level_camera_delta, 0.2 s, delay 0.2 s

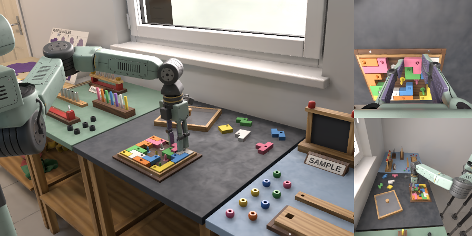R -42 550 1053, 0 100 0, 70 0 -71, 42. Base. Camera 590, -3 40 92, 100 8 0

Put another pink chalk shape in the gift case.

R500500500500500500515 B500500500
